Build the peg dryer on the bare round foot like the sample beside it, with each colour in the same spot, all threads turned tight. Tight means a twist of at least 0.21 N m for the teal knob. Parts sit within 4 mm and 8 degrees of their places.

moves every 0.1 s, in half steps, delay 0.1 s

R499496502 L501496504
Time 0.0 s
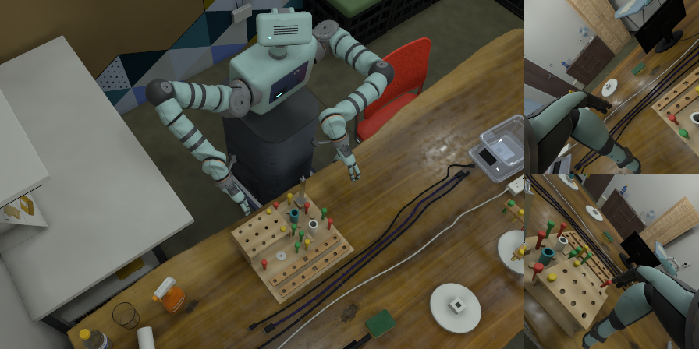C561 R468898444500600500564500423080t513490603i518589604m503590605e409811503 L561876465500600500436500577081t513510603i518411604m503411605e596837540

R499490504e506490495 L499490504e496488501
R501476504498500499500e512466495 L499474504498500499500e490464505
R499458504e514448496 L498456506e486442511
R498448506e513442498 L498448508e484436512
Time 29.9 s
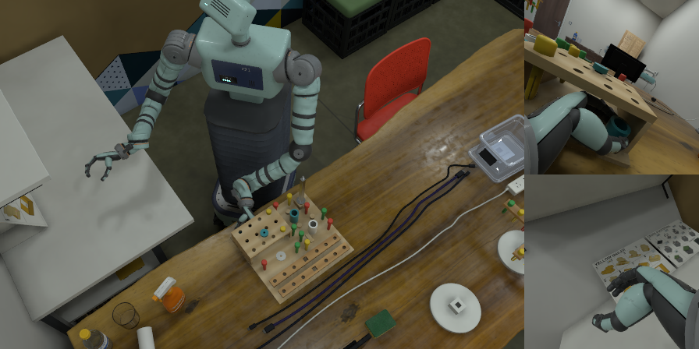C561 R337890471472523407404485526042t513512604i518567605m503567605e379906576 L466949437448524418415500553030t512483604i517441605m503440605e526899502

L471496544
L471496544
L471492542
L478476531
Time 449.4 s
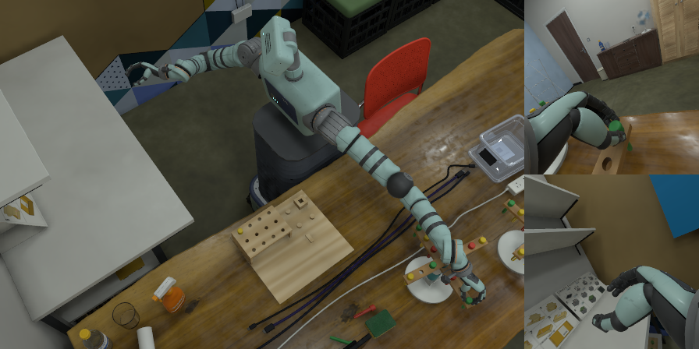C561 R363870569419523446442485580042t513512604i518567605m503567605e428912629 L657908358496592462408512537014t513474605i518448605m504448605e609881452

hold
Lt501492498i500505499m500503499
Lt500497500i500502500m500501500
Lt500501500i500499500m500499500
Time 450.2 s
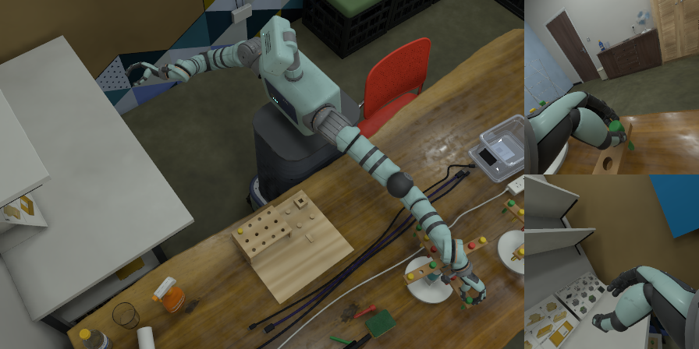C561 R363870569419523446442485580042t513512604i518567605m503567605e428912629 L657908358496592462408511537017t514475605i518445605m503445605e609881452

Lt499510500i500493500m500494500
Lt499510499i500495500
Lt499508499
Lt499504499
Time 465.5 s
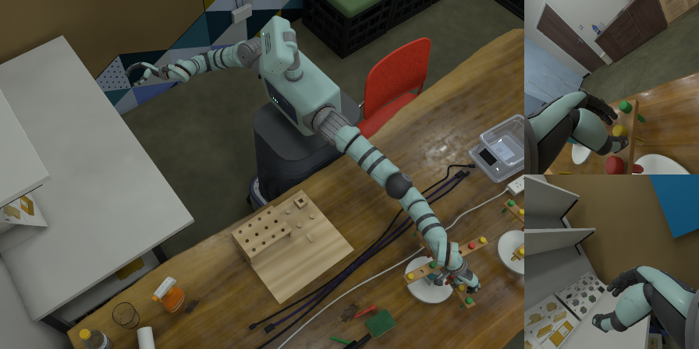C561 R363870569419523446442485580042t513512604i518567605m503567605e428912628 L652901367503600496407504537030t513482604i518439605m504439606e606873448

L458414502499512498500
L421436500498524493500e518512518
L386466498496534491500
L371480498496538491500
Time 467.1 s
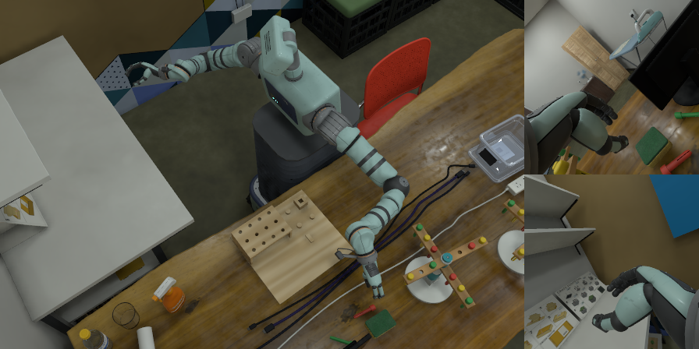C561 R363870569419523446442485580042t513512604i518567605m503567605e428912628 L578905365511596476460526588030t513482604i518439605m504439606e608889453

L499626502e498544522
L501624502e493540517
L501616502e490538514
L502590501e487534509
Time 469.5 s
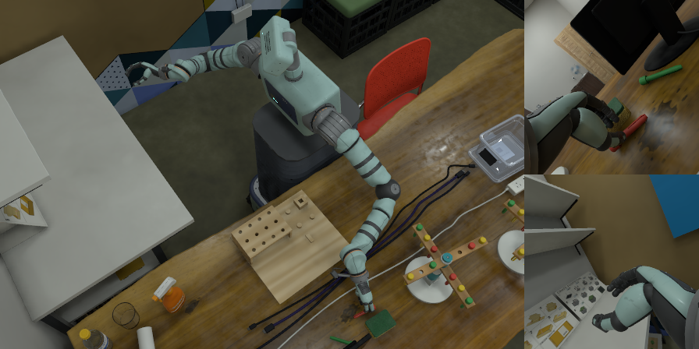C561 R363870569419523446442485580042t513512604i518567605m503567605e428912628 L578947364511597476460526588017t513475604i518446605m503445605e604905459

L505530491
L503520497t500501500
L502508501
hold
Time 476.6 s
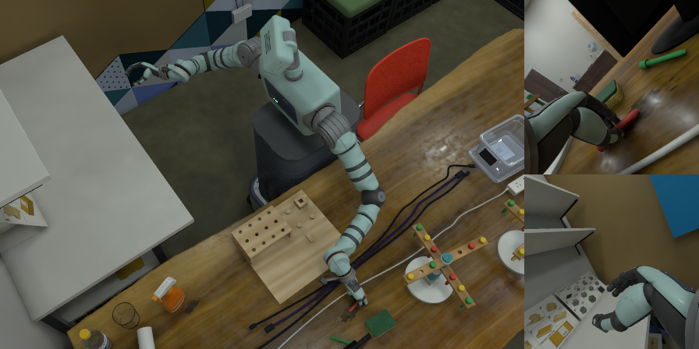C561 R363870569419523446442485580042t513512604i518567605m503567605e428912628 L574954370517597481436526573007t512470604i518451606m503450605e593916459

L451474534500528500500e523494515
L425480551500544500500e532490520
L409482561500552500500e534488520
L406484564500554500500e529484515
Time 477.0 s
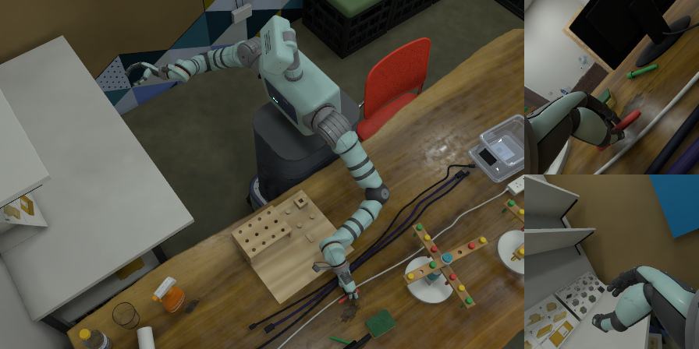C561 R363870569419523446442485580042t513512604i518567605m503567605e428912628 L563949377513597478453526584007t512471605i518452606m503450605e597915462

L406486564501556502500e525480507
L405486562501556502500e521478500
L404486564501556502500e513478491
L404484564500556500500e508476486
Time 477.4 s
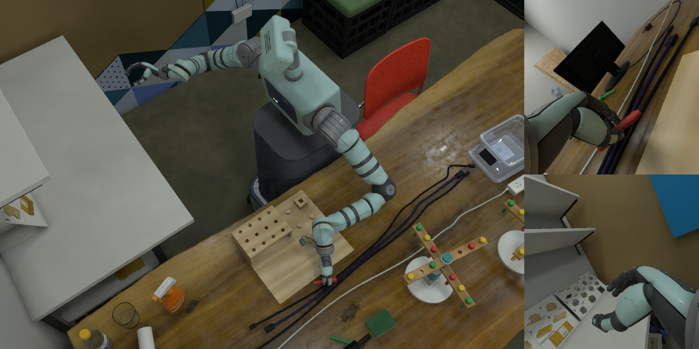C561 R363870569419523446442485580042t513512604i518567605m503567605e428912628 L539946392502597474495526596007t512471605i518452606m503450605e603910463

L407486562500556500500e502476480
L412486558501554502500
L433494545501542502500
L459504528501526502500
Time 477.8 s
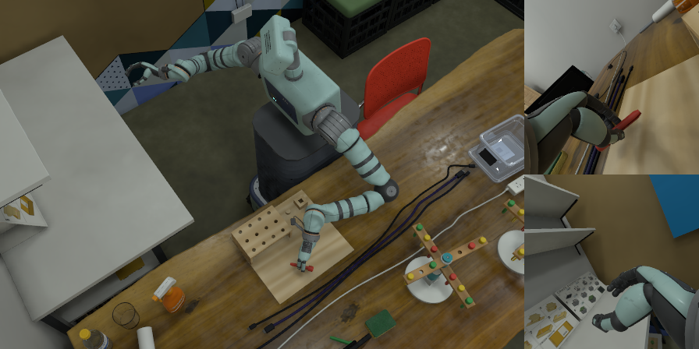C561 R363870569419523446442485580042t513512604i518567605m503567605e428912628 L522944404493597475529526592007t512471605i518452606m503450605e603907460

L480506513502512501500
hold
hold
L501512502
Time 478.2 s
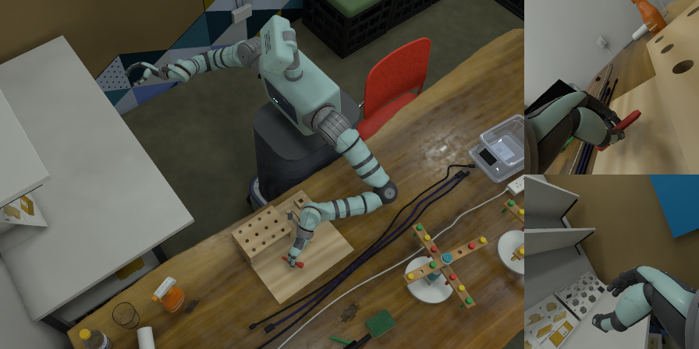C561 R363870569419523446442485580042t513512604i518567605m503567605e428912628 L516945407490597477540525588007t512471605i518452606m503450605e602906458

L501526502
L500526500
L502518501
L501508502
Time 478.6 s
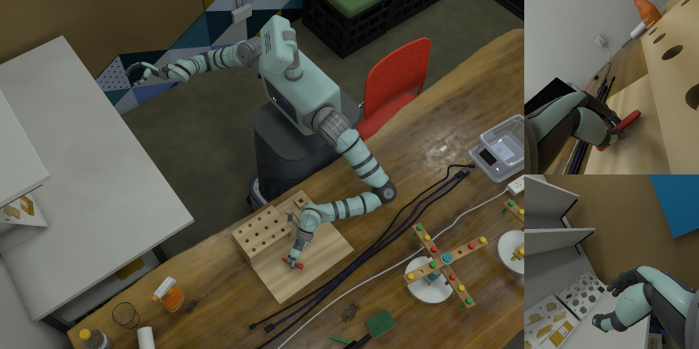C561 R363870569419523446442485580042t513512604i518567605m503567605e428912628 L516950407490597477540525588007t512471605i518452606m503450605e601909460

Lt503488496
hold
hold
Lt501494498i499504498m500502499
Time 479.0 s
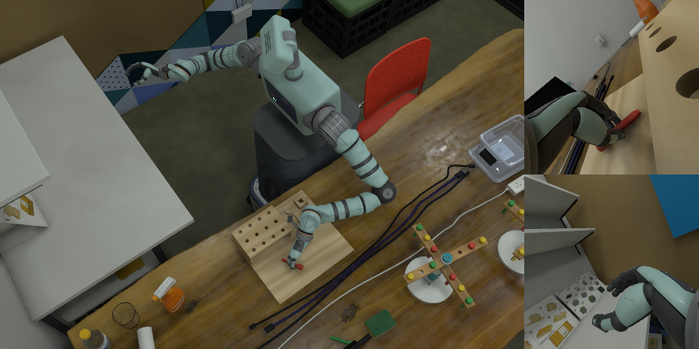C561 R363870569419523446442485580042t513512604i518567605m503567605e428912628 L516951408489597477540525588007t513471605i518452606m503450605e601909460

Lt499500500i500501500m500500501
Lt499501500i500499500m500499500
Lt500501500i500499500m500498500
Lt500502500i500498500m500497500
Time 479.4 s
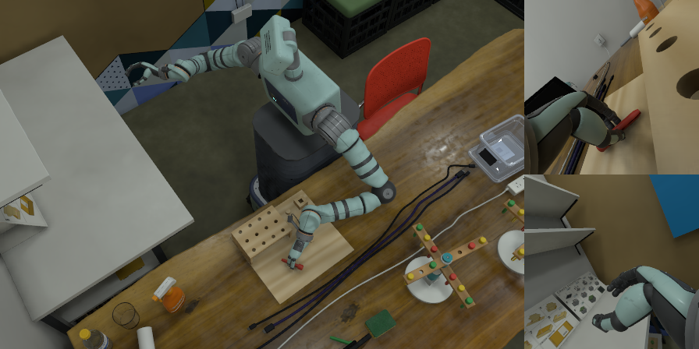C561 R363870569419523446442485580042t513512604i518567605m503567605e428912628 L516951407489597477540525588010t512472605i518451606m503450605e601909460

Lt500503500i500497500m500496500
Lt500508500i500491500m500491500
Lt500509500i500490500m500491500
Lm500494500
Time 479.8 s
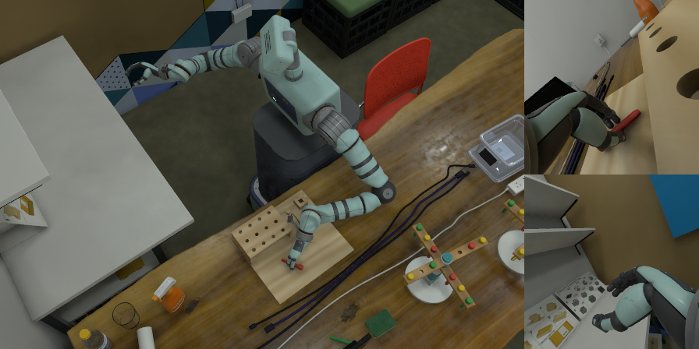C561 R363870569419523446442485580042t513512604i518567605m503567605e428912628 L516951407489597477540525588019t512476605i518445606m503443605e601909460

Lt500508499
hold
Lt501507500
hold
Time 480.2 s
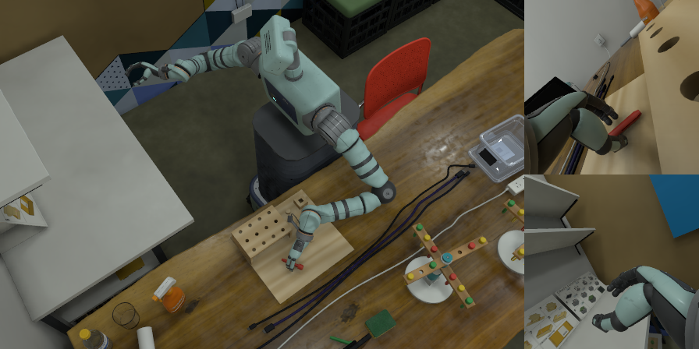C561 R363870569419523446442485580042t513512604i518567605m503567605e428912628 L516951407490597477540525588030t512481604i518439606m503439605e601909460

hold
L503488503
L506468508
L513460506506502508500t500499500e523466494
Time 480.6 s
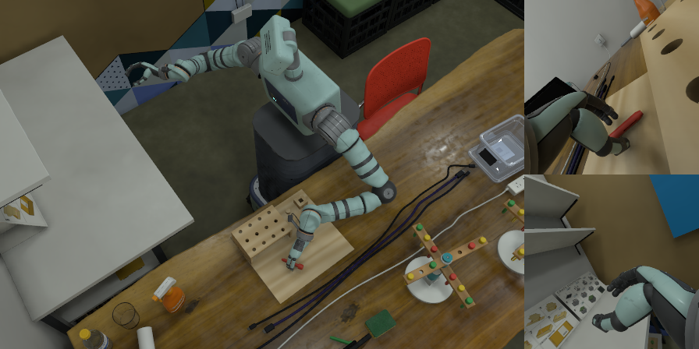C561 R363870569419523446442485580042t513512604i518567605m503567605e428912628 L516949408490597477540525588034t513486604i518439606m503439605e602909460

L524470495517504520500t500497500
L534482485527506529500
L537488480532506534500
L538492478536506535500
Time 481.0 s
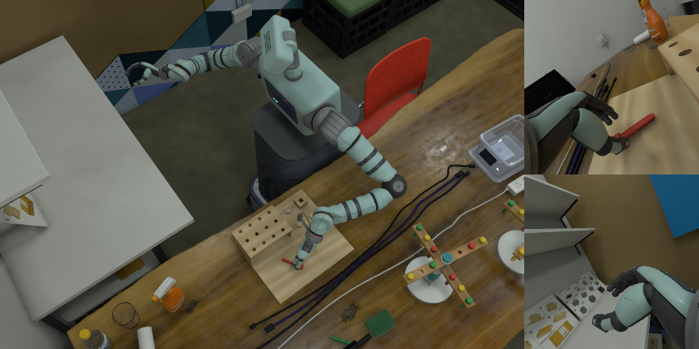C561 R363870569419523446442485580042t513512604i518567605m503567605e428912628 L521944407474596493540518590032t513484604i518439606m503439605e609899460

L537494480536506535500
L533494480530506534500
L529492473521500529500e459342432
L523494480520500525500e416338417
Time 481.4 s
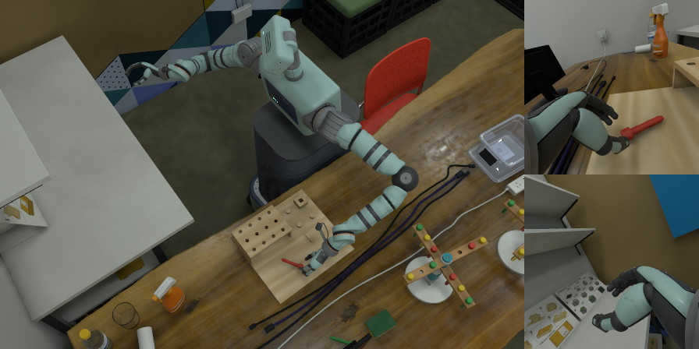C561 R363870569419523446442485580042t513512604i518567605m503567605e428912628 L528943402451586517541506591031t513483604i518439606m503439605e613878456

L512500495518504518500e423404442
L498506506513504512500e458476471
L497504503506502508500
hold
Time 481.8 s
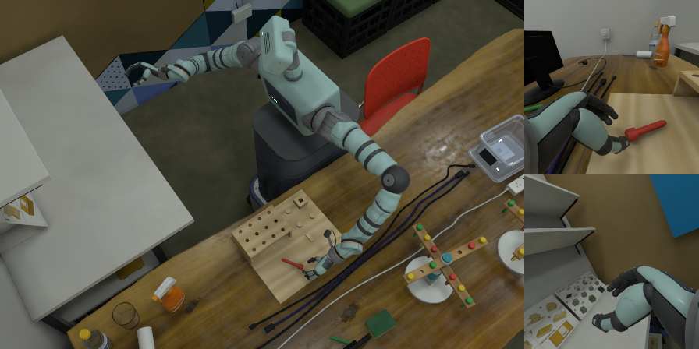C561 R362871569419523446442485580042t513512604i518567605m503567605e428912628 L529944401442577526541500591031t513483604i518439606m503439605e599856443

hold
hold
hold
hold
L489510509
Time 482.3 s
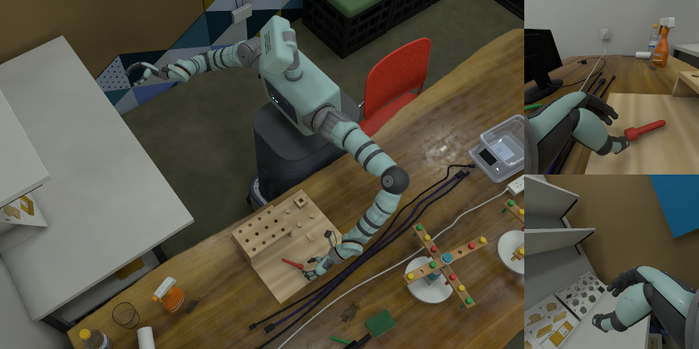C561 R363870569419523446442485580042t513512604i518567605m503567605e428912628 L529945401441576527542500591031t513483604i518439606m503439605e598856443

L478524517
L475528516
L478524512
L487514509
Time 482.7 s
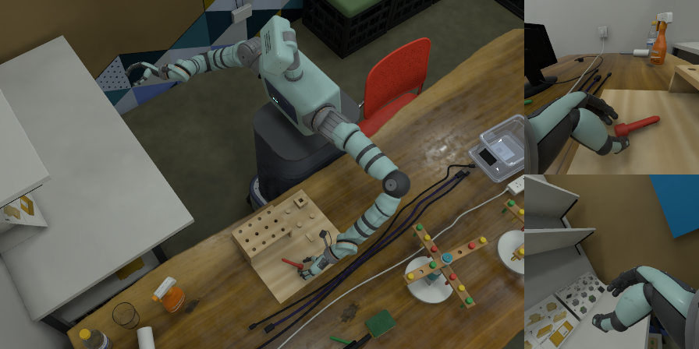C561 R363870569419523446442485580042t513512604i518567605m503567605e428912628 L525950403441576527542500591031t513483604i518439606m503439605e601864444

hold
Lm500499501
hold
Lt499498500i499505499m500501501
Lt499492500i499507499m500507500
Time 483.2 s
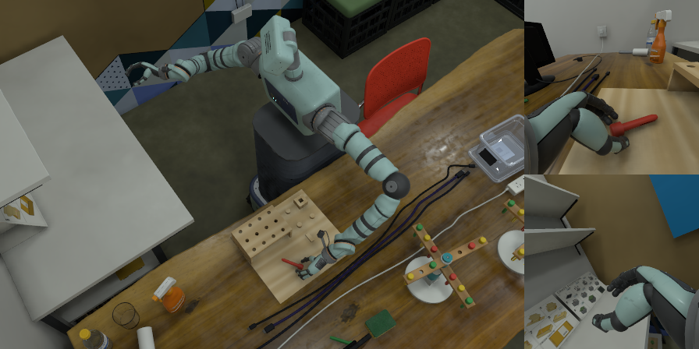C561 R363870569419523446442485580042t513512604i518567605m503567605e428912628 L524951404441576527542500591031t513483604i518439606m503440605e602868444

Lt500489501m500510501
Lt500490500i500505500
Lt500496500i500504500m500505500
Li500499500m500502499
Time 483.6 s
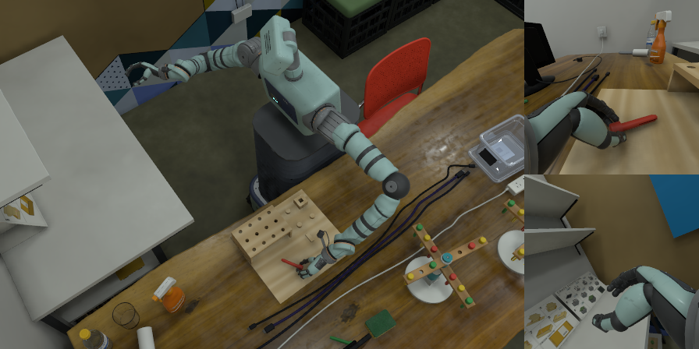C561 R363870569419523446442485580042t513512604i518567605m503567605e428912628 L524951403441576526542501591017t513474605i518446605m503445606e602868444

Lt500495498i500502499m500503498
Lt501490497i500504498m500505498
Lt501489496i500507498m500506498
Lt501490497e492492493
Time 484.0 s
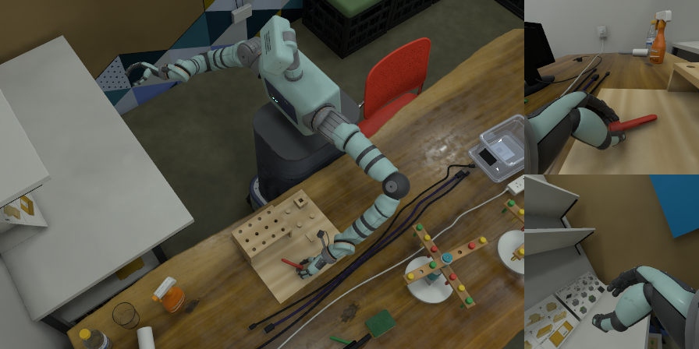C561 R363870569419523446442485580042t513512604i518567605m503567605e428912628 L524951403441576527542501591015t513473604i518446605m504444605e602868444

Le483480487
Le473474480
Le474474482
Le472478481
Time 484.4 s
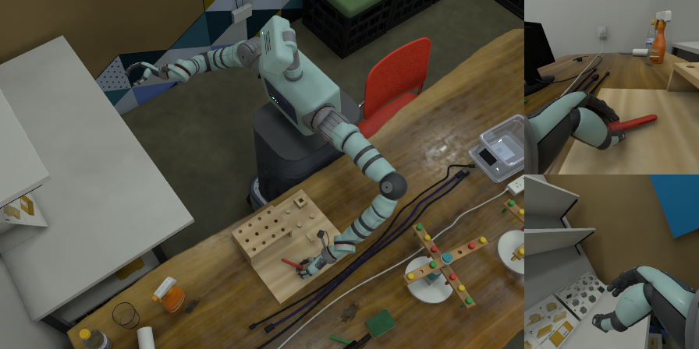C561 R363870569419523446442485580042t513512604i518567605m503567605e428912628 L524951404441576527542501591015t513472604i518446605m504445605e598864442

Le473478484
Le479484488
Le479488488
hold
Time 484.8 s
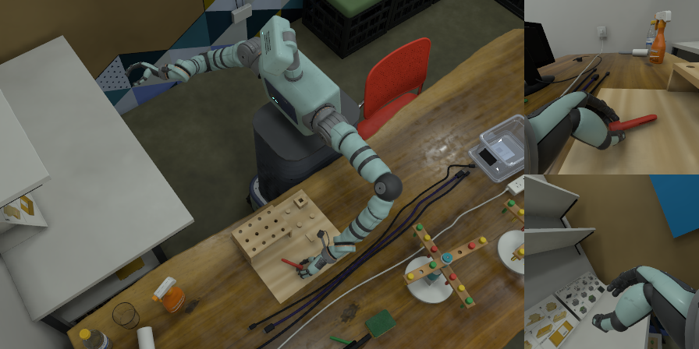C561 R363870569419523446442485580042t513512604i518567605m503567605e428912628 L524951404441576527542501591015t513473604i518446605m504445605e593860439

Le484492491
hold
Le484494491
hold
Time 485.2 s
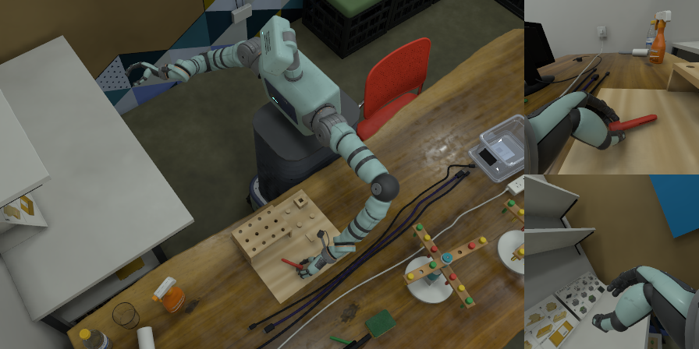C561 R363870569419523446442485580042t513512604i518567605m503567605e428913628 L524951404441576527542500591015t513473604i518446605m504445605e590858437

L501484502e490484497
L503454503
L500420500t500492498i499505499m500504499
L499396504t500494498
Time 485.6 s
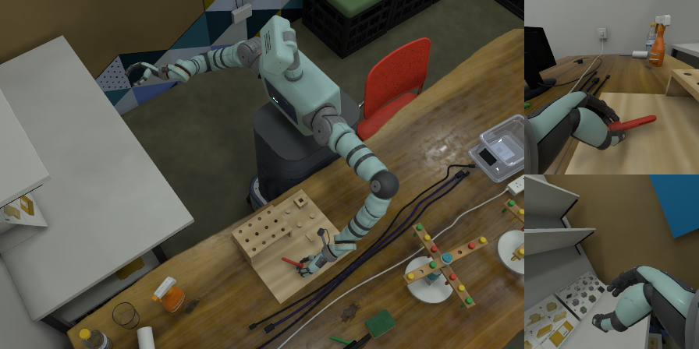C561 R363870569419523446442485580042t513512604i518567605m503567605e428912628 L524945404441576527542500591014t513473604i518446605m503445605e589853437

L490392507497502495500t500492498
L474406509490508485500t501491497i500506498
L466432511485512479500t501490497
L464462515486514477500i500506498m500504499e515502513
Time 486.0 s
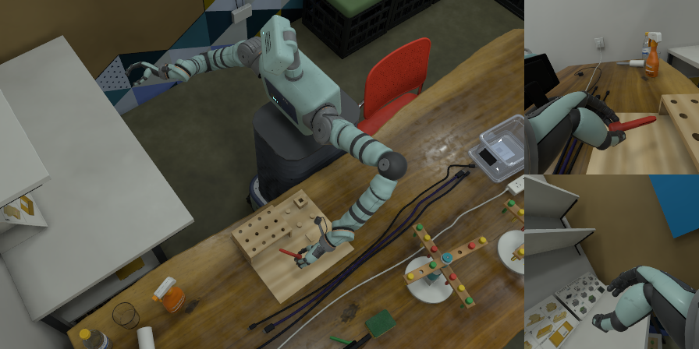C561 R363870570419523446442485580042t513512604i518567605m503567605e428912628 L520924405449582524545501589015t513473604i517447605m503446605e593838445

L464480515486514477500
L463482514484514477500t500491498i500505499
L454480516479516471500t500493498i500504499m500503499
L439478522473520463500
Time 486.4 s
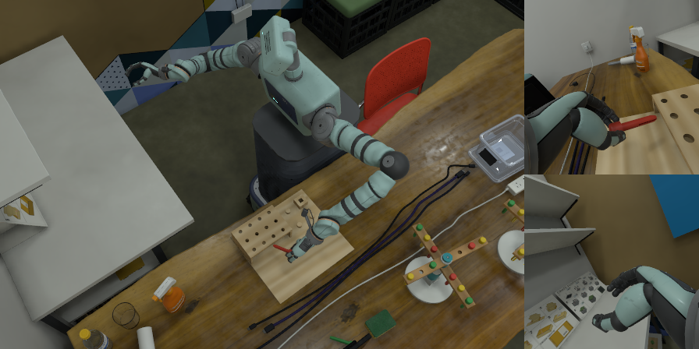C561 R363870569419523446442485580042t513512604i518567605m503567605e428912628 L513920407467593518555503584015t513473604i518447605m503446606e595839447

L432476526471522458500
L431478528469524456500
L435478531466524459500
L436478533463522464500
